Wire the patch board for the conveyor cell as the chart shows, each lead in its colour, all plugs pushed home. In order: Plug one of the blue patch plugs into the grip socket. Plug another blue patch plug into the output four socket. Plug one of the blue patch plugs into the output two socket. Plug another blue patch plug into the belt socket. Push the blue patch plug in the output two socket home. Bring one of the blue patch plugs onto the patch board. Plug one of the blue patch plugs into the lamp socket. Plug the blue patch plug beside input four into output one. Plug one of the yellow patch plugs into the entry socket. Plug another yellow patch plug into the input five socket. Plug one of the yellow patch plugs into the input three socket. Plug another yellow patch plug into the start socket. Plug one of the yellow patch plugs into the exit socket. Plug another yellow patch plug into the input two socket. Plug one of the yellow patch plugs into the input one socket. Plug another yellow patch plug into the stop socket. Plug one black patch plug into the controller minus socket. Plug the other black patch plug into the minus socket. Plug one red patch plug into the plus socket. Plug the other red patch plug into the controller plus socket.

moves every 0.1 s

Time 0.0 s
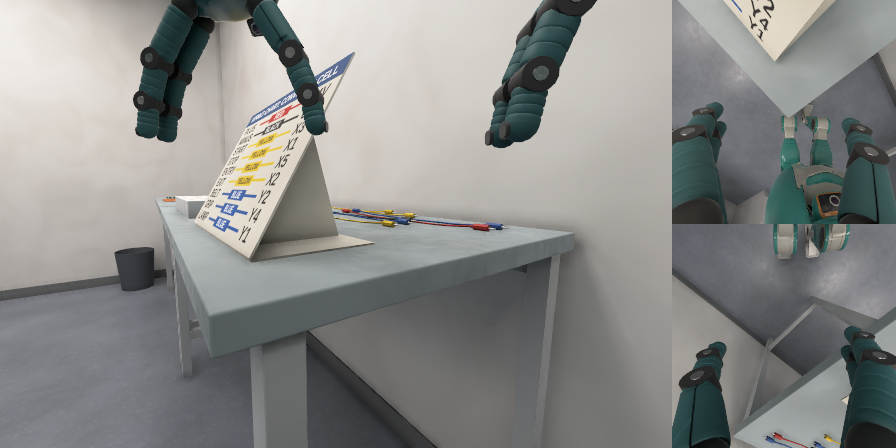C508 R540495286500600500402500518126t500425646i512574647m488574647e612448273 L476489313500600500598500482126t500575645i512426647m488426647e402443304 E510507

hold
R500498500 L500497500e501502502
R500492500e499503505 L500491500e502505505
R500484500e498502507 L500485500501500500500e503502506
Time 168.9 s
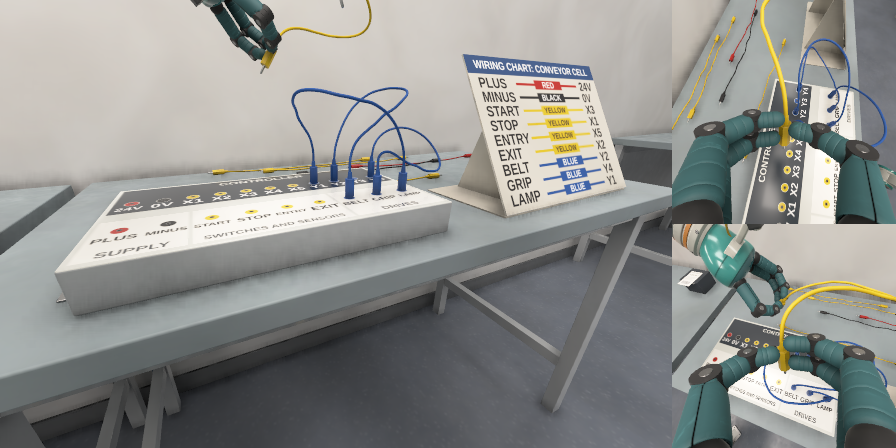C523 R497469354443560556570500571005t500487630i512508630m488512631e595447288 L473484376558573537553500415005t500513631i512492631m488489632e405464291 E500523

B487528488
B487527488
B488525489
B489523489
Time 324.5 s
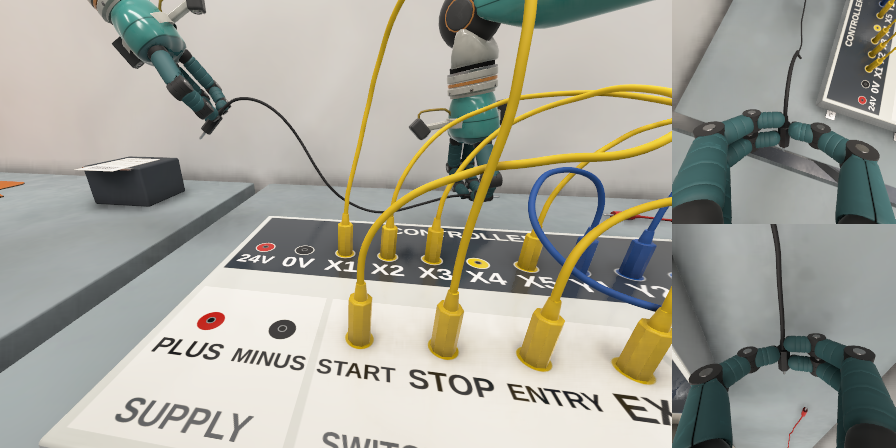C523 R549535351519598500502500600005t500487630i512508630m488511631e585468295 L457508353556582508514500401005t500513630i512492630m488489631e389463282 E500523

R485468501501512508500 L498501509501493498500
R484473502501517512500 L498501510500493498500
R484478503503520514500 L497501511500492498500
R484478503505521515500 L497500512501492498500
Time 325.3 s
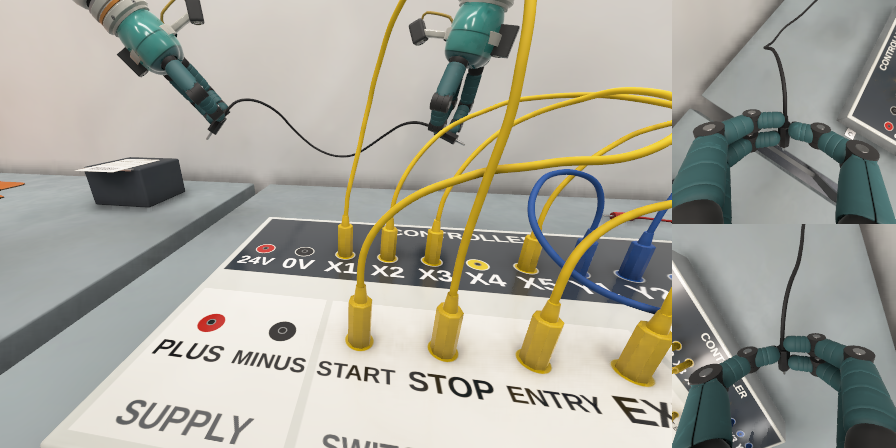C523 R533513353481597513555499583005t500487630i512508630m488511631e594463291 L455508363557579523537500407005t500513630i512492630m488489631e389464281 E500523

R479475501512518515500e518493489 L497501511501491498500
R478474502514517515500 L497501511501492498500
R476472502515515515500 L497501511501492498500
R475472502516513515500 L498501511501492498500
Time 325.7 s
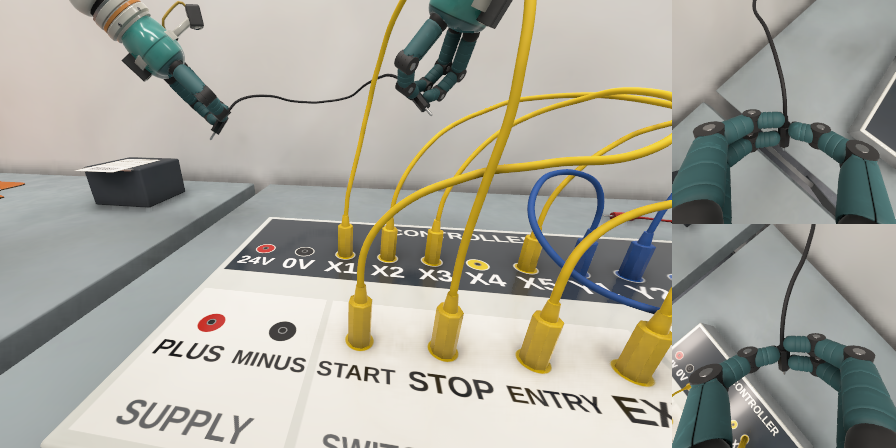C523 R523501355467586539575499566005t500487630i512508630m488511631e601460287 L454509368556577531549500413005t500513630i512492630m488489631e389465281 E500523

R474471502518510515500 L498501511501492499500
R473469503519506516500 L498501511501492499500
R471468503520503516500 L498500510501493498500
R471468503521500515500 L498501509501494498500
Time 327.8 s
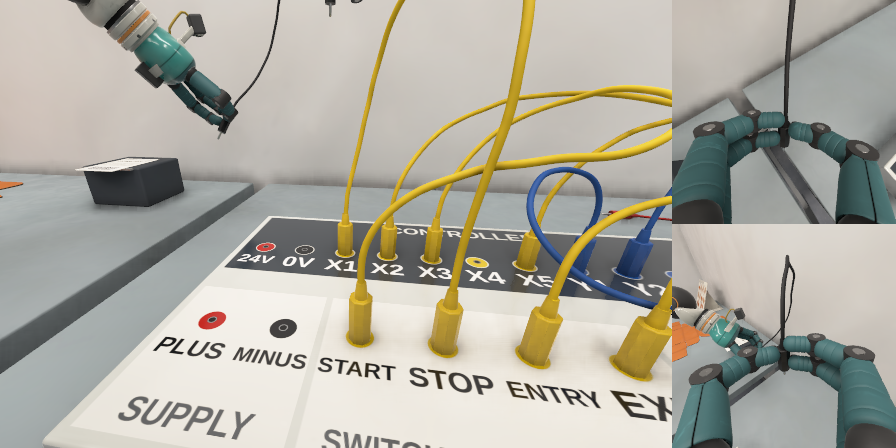C523 R495469359436521574576500565005t500487630i512508630m488511631e600472288 L451509378550573546568500426005t500513630i512492630m488489631e390464282 E500523

B492509489
B490512486
B487515483
B485518479
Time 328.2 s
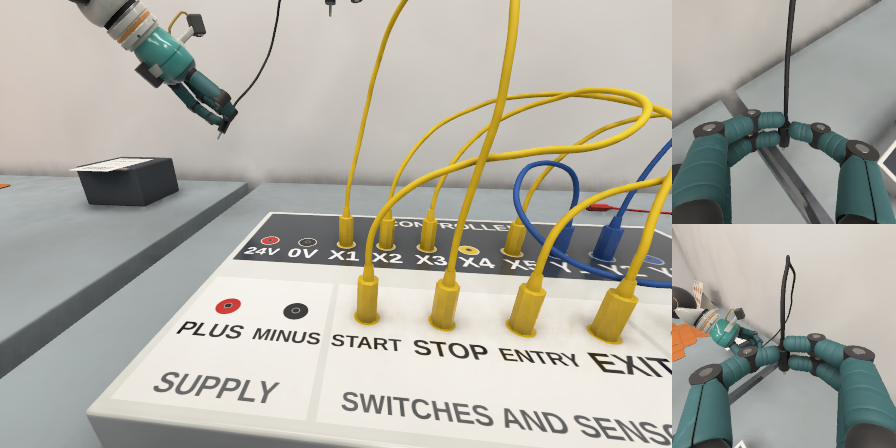C523 R495469359436521574576500565005t500487630i512508630m488511631e600472289 L451509378550573546568500426005t500513630i512492630m488489631e391464282 E500523

B483521475
B480524473
B478527470
B477529467
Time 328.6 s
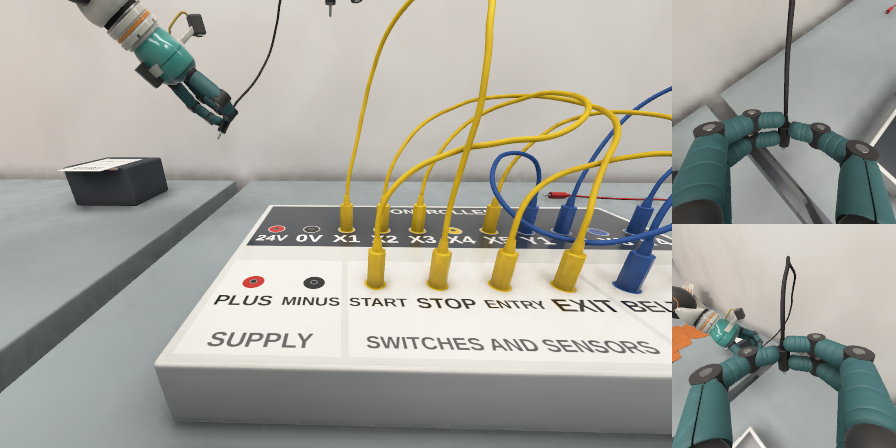C523 R496469359436521574576500565005t500487630i512508630m488511631e600472290 L451509378550573546568500426005t500513630i512492630m488489631e391464282 E500523

B476531465
B474533463
B472534461
B471536459
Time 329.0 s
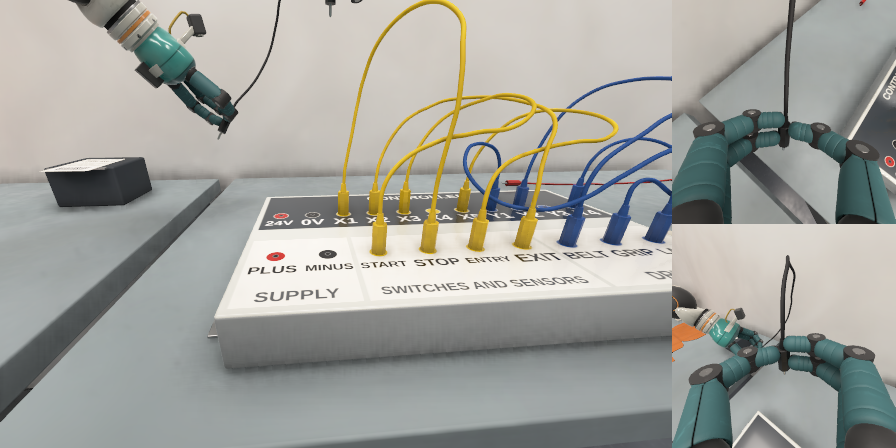C523 R495469359436521574576500565005t500487630i512508630m488511631e601472291 L451509378550573546568500426005t500513630i512492630m488489631e391464282 E500523

B470537458
B470538457
B470539456
B469540455
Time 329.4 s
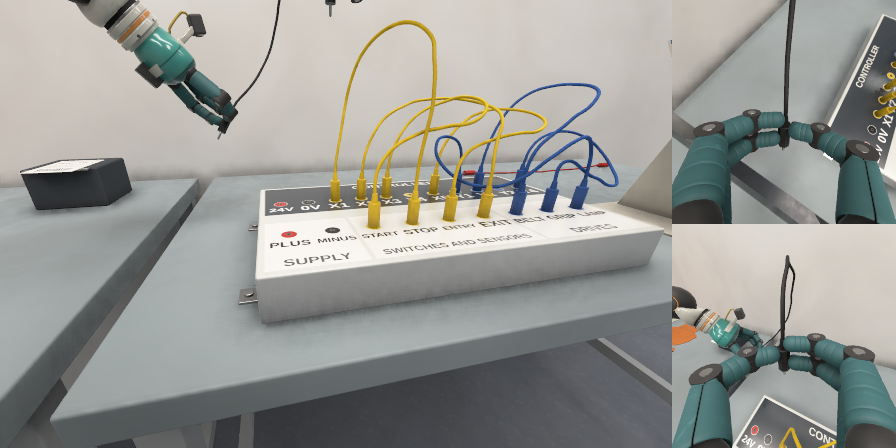C523 R496469359436521574576500565005t500487630i512508630m488511631e601472291 L451509378550573546568500426005t500513630i512492630m488489631e391464282 E500523

B468540455
B468540456
B469539456
B470539456
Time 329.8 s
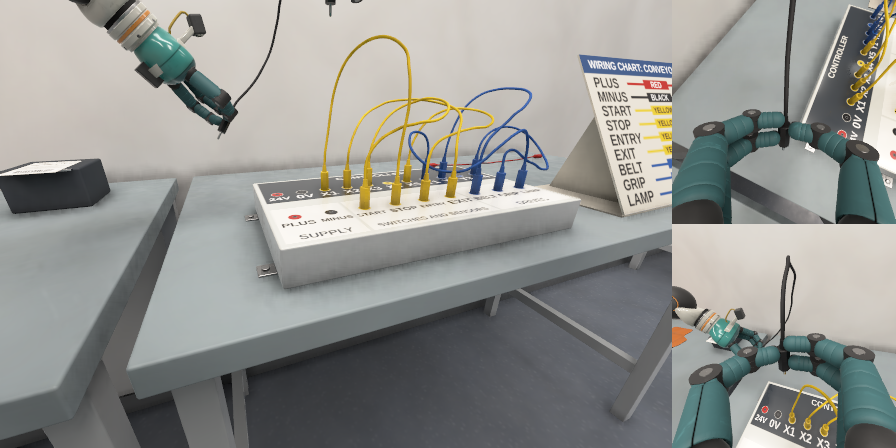C523 R495469359436520574576500565005t500487630i512508630m488511631e601472291 L451509378550573546568500426005t500513630i512492630m488489631e391464283 E500523

L500501501 B470538457
B471537459
B472535460
B473534462
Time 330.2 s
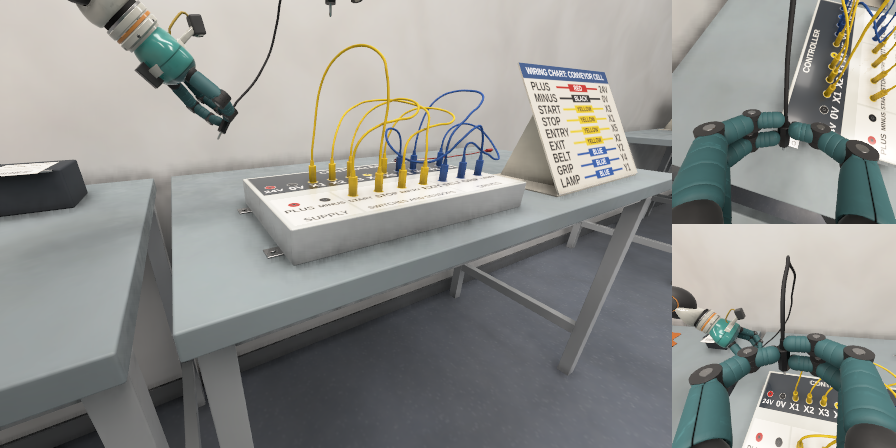C523 R495469359436521574576500565005t500487630i512508630m488511631e601472291 L451509378550573546568500426005t500513630i512492630m488489631e391464283 E500523

B474532464
B476530466
B478527468
B480525471
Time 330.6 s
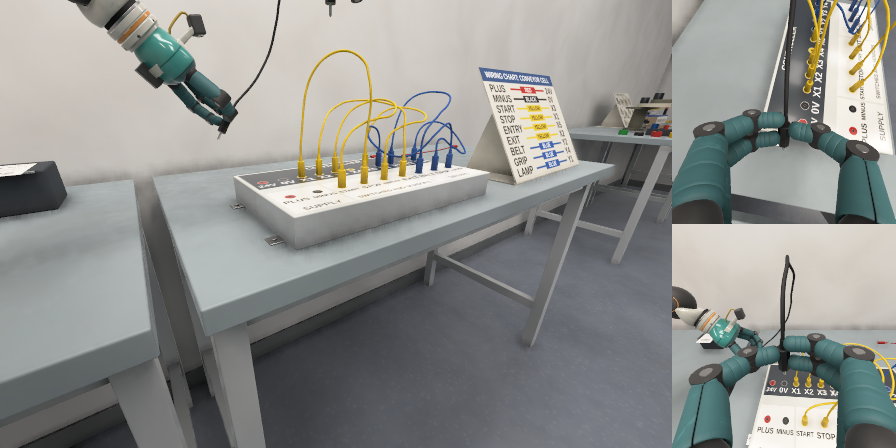C523 R495469359436521574576500565005t500487630i512508630m488511631e601472290 L451509378550573546568500426005t500513630i512492630m488489631e391464283 E500523

B482523474
B484520478
B486517481
B488514484
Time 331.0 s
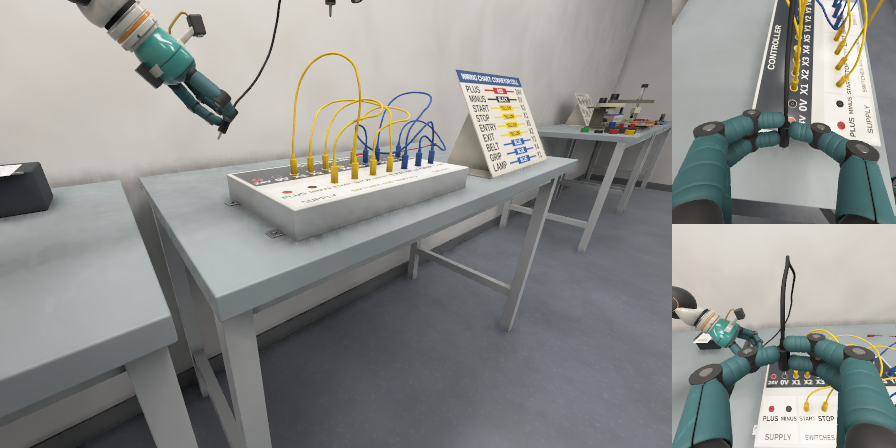C523 R495469359436521574576500565005t500487630i512508630m488511631e601472289 L451509378550573546568500426005t500513630i512492630m488489631e391464283 E500523

B490510487
B493507491
B496505495
hold
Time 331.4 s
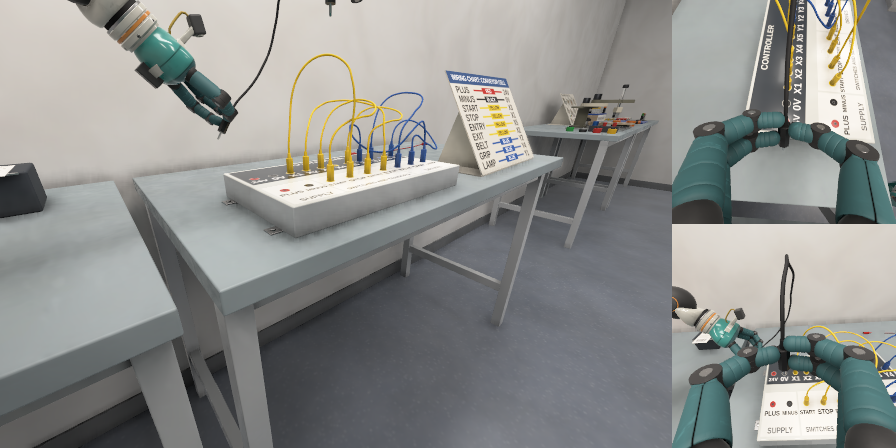C523 R495469359436521574576500565005t500487630i512508630m488511631e600472288 L451509378550573546568500426005t500513630i512492630m488489631e391464283 E500523

hold
hold
hold
hold
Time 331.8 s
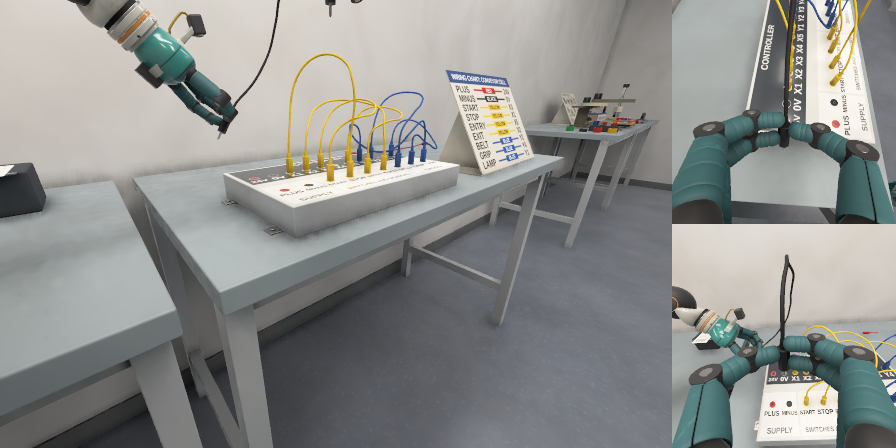C523 R495469359436521574576500565005t500487630i512508630m488511631e600472288 L451509378550573546568500426005t500513630i512492630m488489631e390464282 E500523

hold
hold
hold
R499515502 L503502502503500497500
R497531504 L505504504506500493500
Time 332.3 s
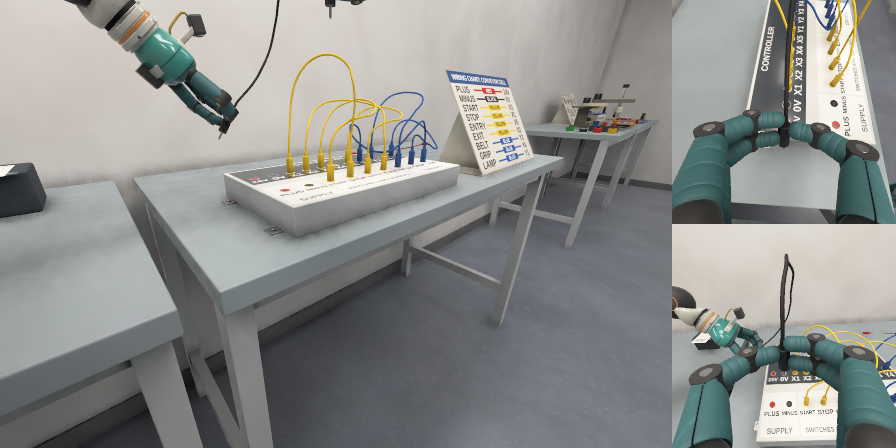C523 R495472359436521574576500565005t500487630i512508630m488511631e600474288 L452509378552571548568500426005t500513630i512492630m488489631e390465282 E500523

R495542506501500499500 L507506505508500490500
R495546507e494533498 L509505506510500489500
R495550507501501500500e493535497 L509506507511500489500
R495550506501501500500e491536495 L510506507512500488500
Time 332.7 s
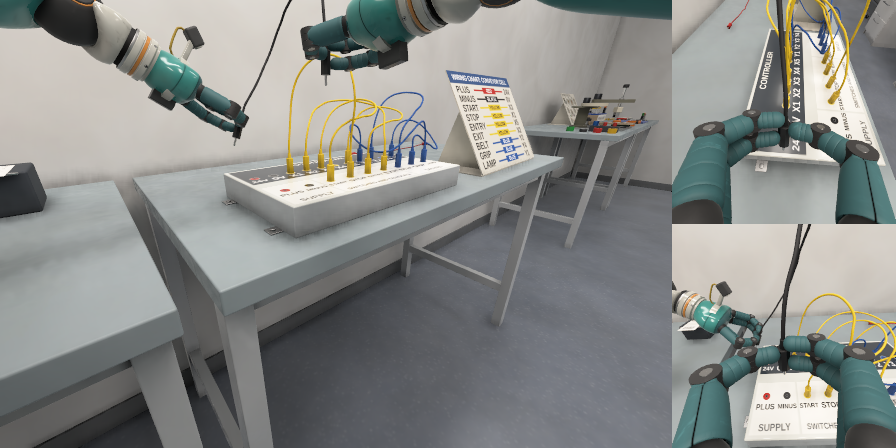C523 R493492362437520575576499565005t500487630i512508630m488511631e597488287 L456511381562555556568500426005t500513630i512492630m488489631e388474280 E500523

R495550506501500499500e490537494 L510508507511501488500
R495547507e489535493 L509506508511500488500
R495543508e487531493 L509510508510500489500
R494534508501501500500e486524495 L509508508510500490500
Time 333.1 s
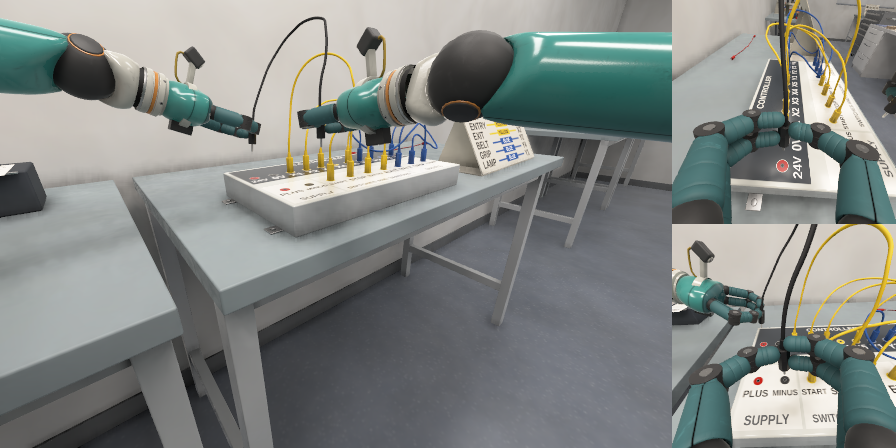C523 R491512365437520575576497565005t500487630i512508630m488511631e592503284 L461514385570534563567500426005t500513630i512492630m488489631e389489279 E500523

R492527509 L509511508508500492500
R491521511 L509514508505499494500
R491512512 L508512508503499496500
R492507510 L507512506
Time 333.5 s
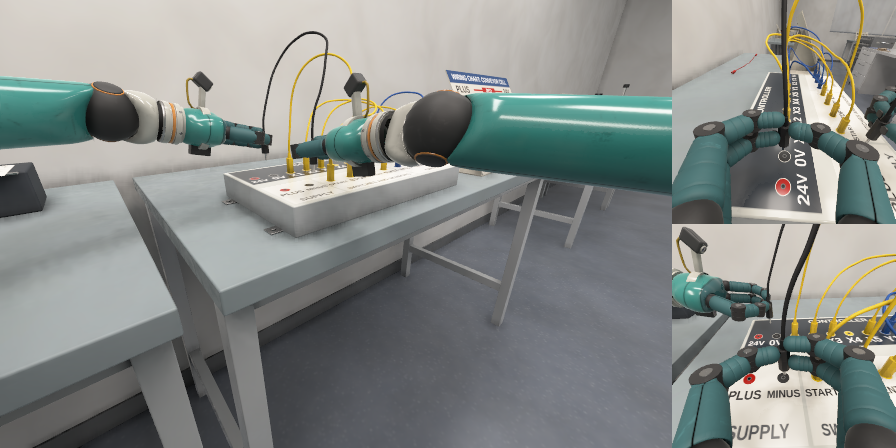C523 R487522369438520576577497564005t500487630i512508630m488511631e585509284 L465519388572521566567500426005t500513630i512492630m488489631e397502279 E500523

R495503506 L505507503
hold
hold
L500500500
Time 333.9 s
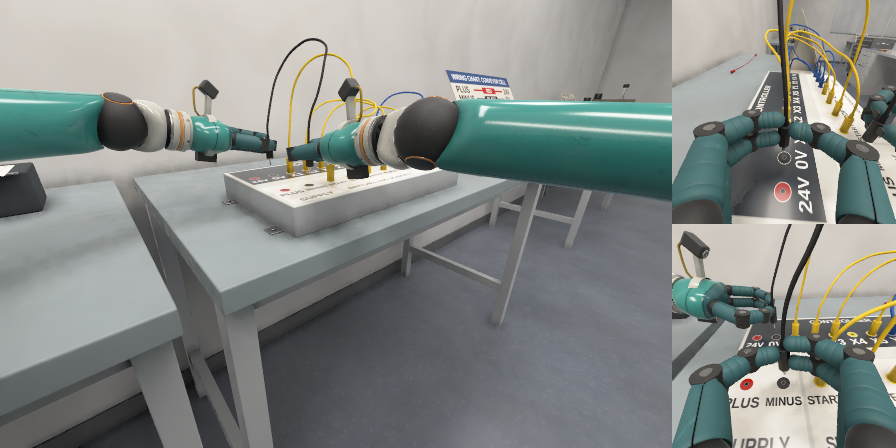C523 R486523371437520576577497564005t500487630i512508630m488511631e583510285 L466521389572521566567500426005t500513630i512492630m488489631e399504280 E500523

R500500500
L500501500
R500505498 L501505499501500500500
R501511497500500499500 L501511497502500499500
R500512499 L502512499
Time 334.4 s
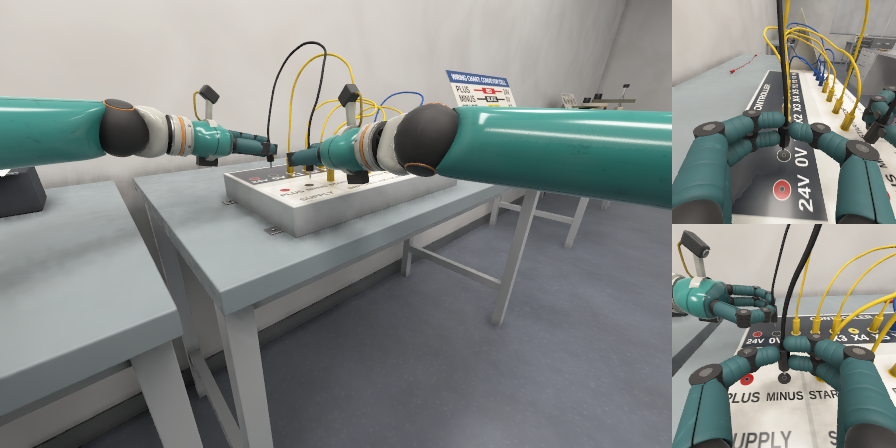C523 R486525370438520576577496564005t500487630i512508630m488511631e583511284 L466523389572520566567501426005t500513630i512492630m488489631e400506279 E500523

R498509502 L503510502
R497506502 L503506502
R499504501 L500505501
R500502500
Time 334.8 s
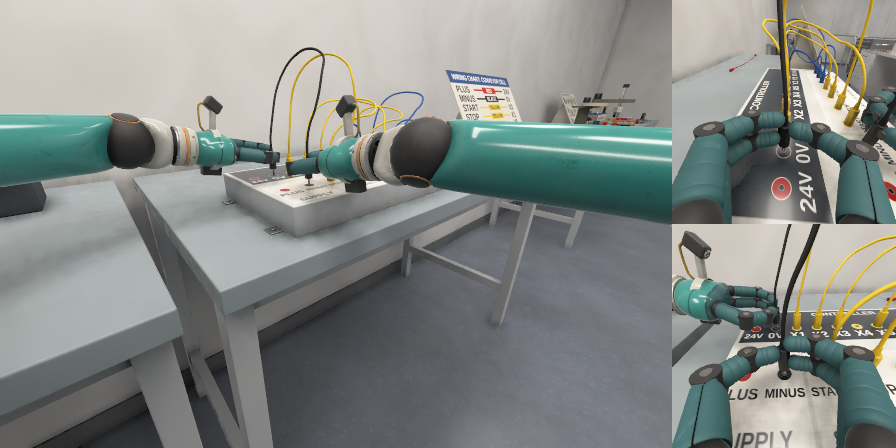C523 R485528371438520576577496564005t500487630i512508630m488511631e582513283 L467526389572519566567501426005t500513630i512492630m488489631e402509279 E500523

R500503500 L500503499
L500503500
R501502500
hold
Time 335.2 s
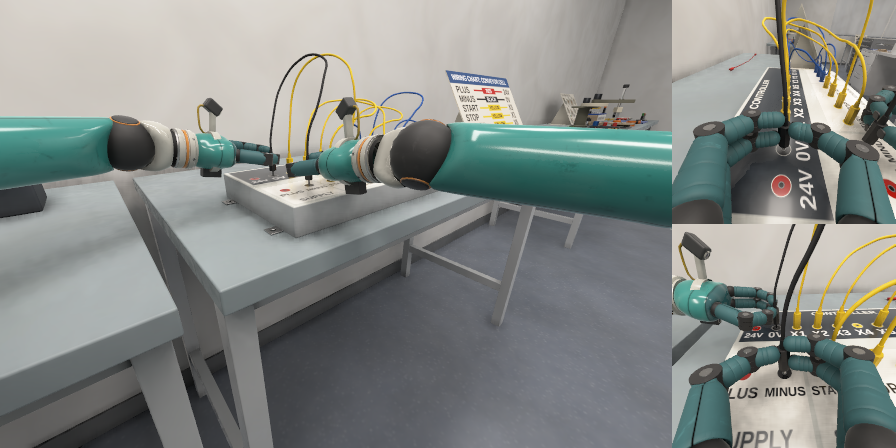C523 R485529371438520576577496564005t500487630i512508630m488511631e582514283 L467527389572519566567501426005t500513630i512492630m488489631e402509279 E500523

hold
hold
R500503500 L500502500
R500505500 L500505500
R501507500 L500507501
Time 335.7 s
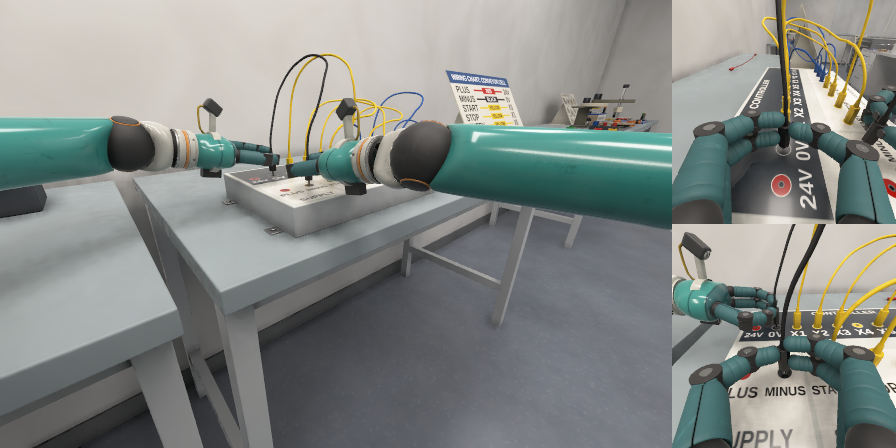C523 R485529371438520576577496564005t500487630i512508630m488511631e581514283 L467527389572519566567501426005t500513630i512492630m488489631e402509279 E500523

R501509500 L500509501
R500510501 L500509501
R500510501 L500510500
R501512501 L500512500
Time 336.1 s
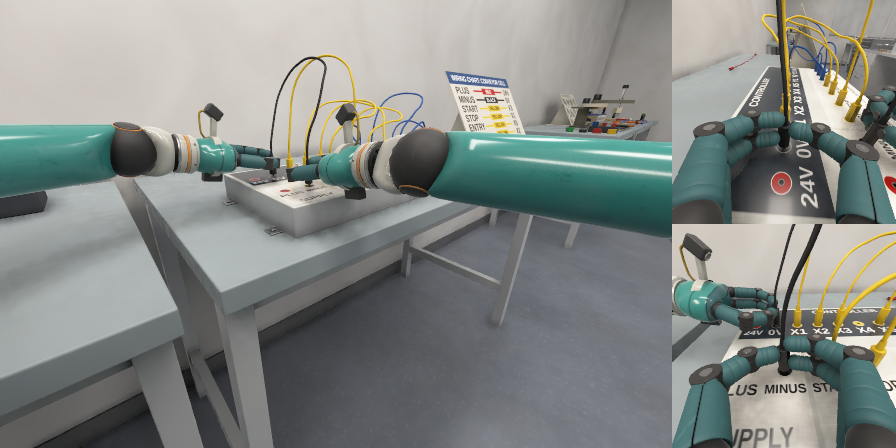C523 R485530371437519576576496564005t500487630i512508630m488512631e581515283 L467529390572518566567501426005t500513630i512493630m488489631e403511279 E500523

R501514501 L500514501
R501515501 L500514501
L500511501
hold
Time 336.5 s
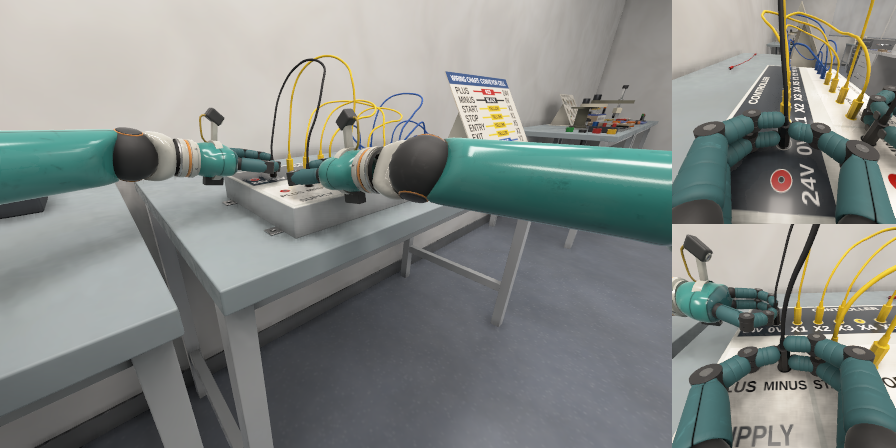C523 R485532371437519576576496564005t500488630i512508630m488512631e580516282 L467530390573518566567501426005t500513630i512493630m488489631e404512279 E500523

hold
hold
hold
hold
hold
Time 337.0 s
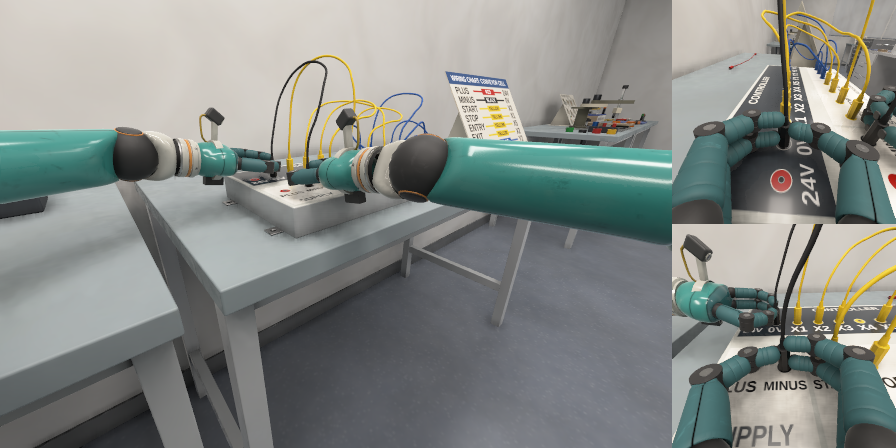C523 R485531371437519576576496564005t500488630i512508630m488512631e580516282 L467530390572518566567501426005t500513630i512493630m488489631e404512279 E500523

R500506500t500518487i500487492m500483490 L500505500t500481487i500513492m500517490
R500501500t500510493i500495496m500490494 L501500500t500489492i500505495m500509494
R500500500t500500498i500504499m500500498e503495502 L501499500t500500498i500495499m500499498
R500499500t500495500i500509500m500505499 Lt500505500i500491500m500495499
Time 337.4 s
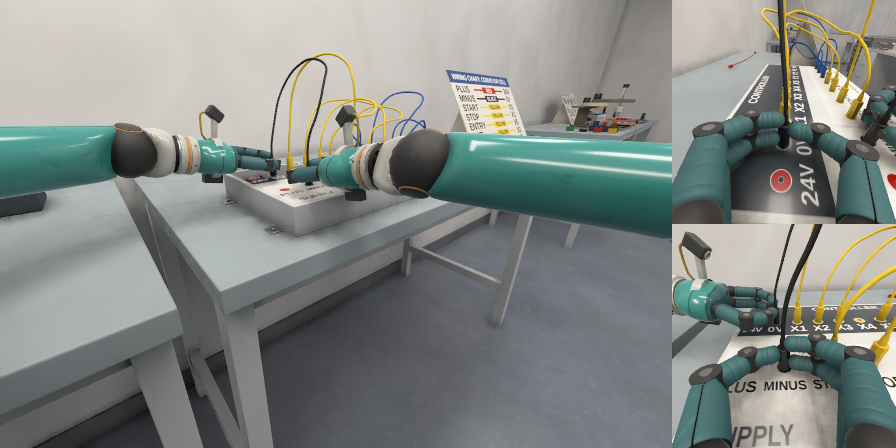C523 R485531371438520576577496564006t500487630i512509630m488512631e581515282 L468530389572519566567501426006t500513629i512491629m488488631e403511278 E500523

Rt500494500i500509501m500506499 L500498500t500506500i500491501m500495499
R500499499t500494500 Lm500495500
R501500499t500498500i500502501m500502500 L499499499t500502500i500498501m500498500
R502500498 L498500498
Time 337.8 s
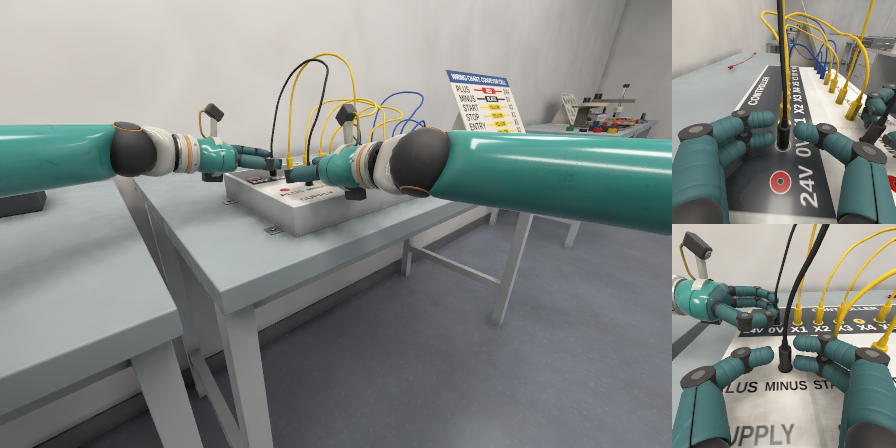C523 R485531370438520576577496564019t500481629i512517631m488517630e582515282 L467529389572519566567501426018t500518629i512483630m488483630e403511278 E500523

R505500495 L494500495
R508500491t500501500 L491499492t500499500
R510498487 L487496488
R512493484 L484492485e476493488
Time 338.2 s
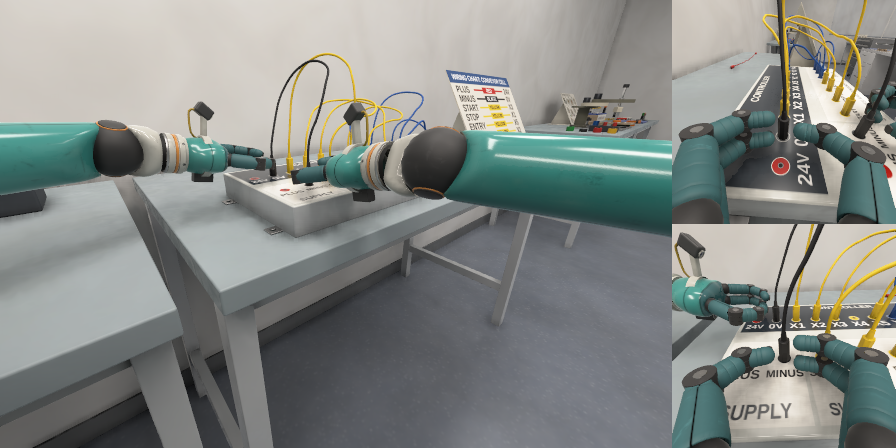C523 R488530367438520576577496564017t500482629i512517631m488517630e586515280 L463528386572519566567501426017t500518629i512483631m488483630e398510275 E500523

R516484481 L482482483
R518474479 L481473481500500501500
R519467481498500498500e527479497 L481468482498499503500
R521466483494500496500e528465502 L482468483495497505500
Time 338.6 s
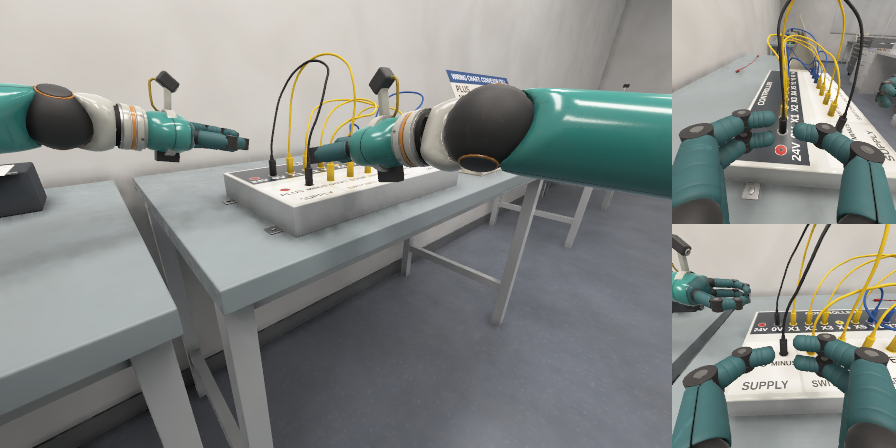C523 R496519358438522576577496564017t500482629i512517631m488517630e597510278 L455517378571521567568502427017t500517629i512483631m488483630e383500269 E500523

R525467488489500492500e529442509 L483471484492495508500
R529472492485500488500e526426510 L483476485488494511500e480429495
R533475495482500485500e520422506 L481479486485494513500e489439495
R534477496480499483500 L479480487484495514500e496452496
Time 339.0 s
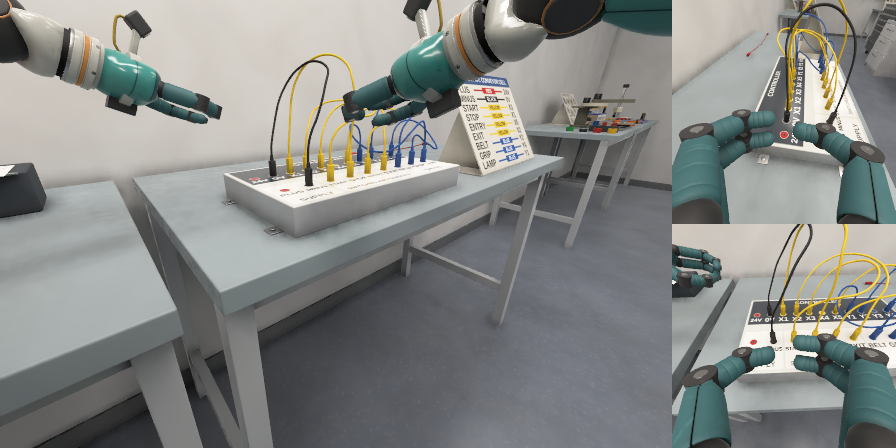C523 R509507354445546569577496564017t500482629i512517631m488517630e608481281 L446506371560543568574502433017t500517629i512483631m488483630e374471266 E500523

R532478496481496483500 L478481488484499515500e499465496
R530478496482492485500 L479481489484503515500
R528481497483489485500 L481483490485507514500
R526482498485486485500 L483483490487511514500
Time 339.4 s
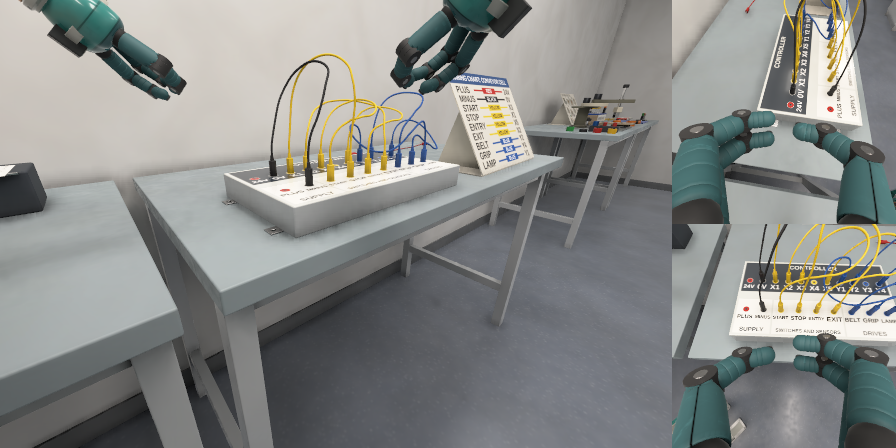C523 R524498352454575548569496572017t500483629i512517631m488517630e610460280 L436498365549569553572502430017t500517629i512483631m488483630e375459266 E500523

R524483497487485485500 L484484491488514514500
R524482497488485484500 L485485492489516513500
R523482497489485483500 L486488492491518513500
R520480496490484484500 L487489493493520513500
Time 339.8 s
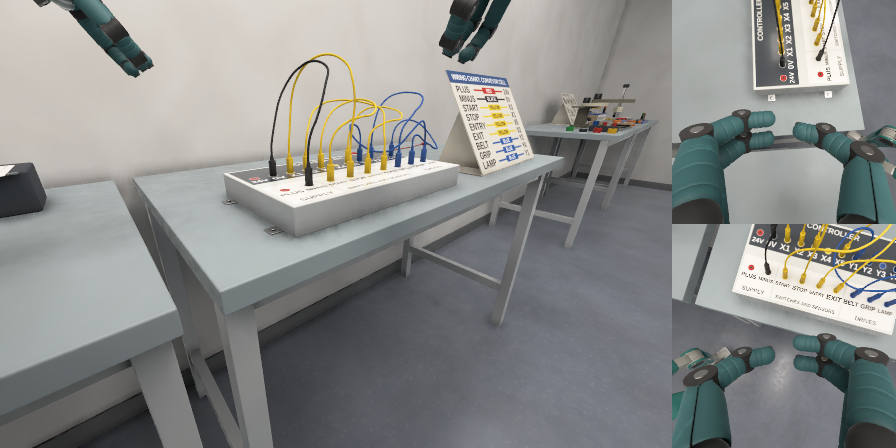C523 R535490351466591524550496587017t500483629i512517631m488517630e604453283 L430492361544585530552503415017t500517629i512483631m488483630e381455273 E500523

R518474494493483486500 L488489493494520512500
R516468493495482488500e483476504 L488489493495520512500
R516462492498480492500e488475501 L489490493496520513500
R516458491500479496500 L490491494497520512500e519487512
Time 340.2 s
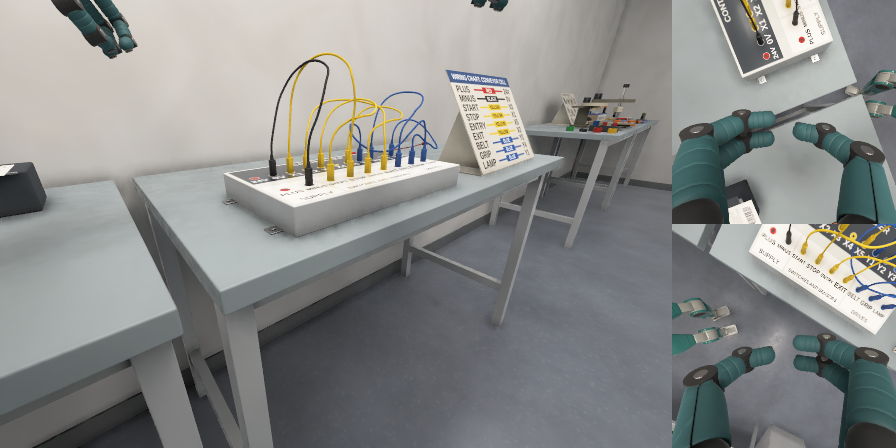C523 R543476347477597509523497597017t500483629i512517631m488517630e597444285 L424487357533594511523503403017t500517629i512483631m488483630e390451279 E500523

R515462492500481498500 L492491495498518510500e516487509
R511470493500484499500 L493493496499515508500e512489507
R506483496500491500500 L496497497499509505500e506495502
R502494499500497500500 L498499499
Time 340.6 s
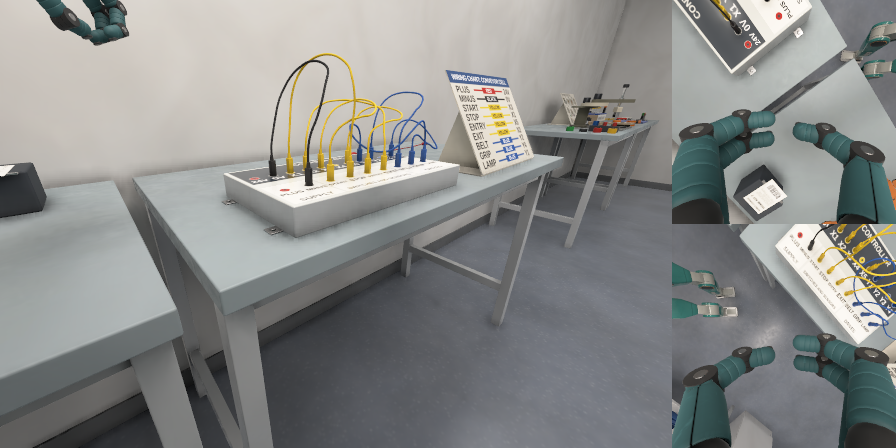C523 R548463344477597504500496600017t500483629i512517631m488517630e595438284 L421484355523597503501502400017t500517629i512483631m488483630e394447282 E500523

L500500500500500501500
hold
hold
hold
hold
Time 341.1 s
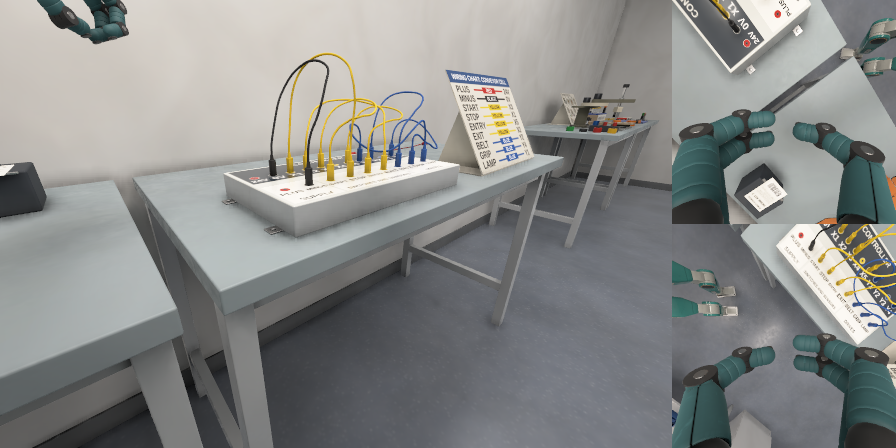C523 R548462344477597503499496600017t500483629i512517631m488517630e595438285 L421483355522597503501502400017t500517629i512483631m488483630e395446282 E500523

L499501501
hold
L500501500
hold
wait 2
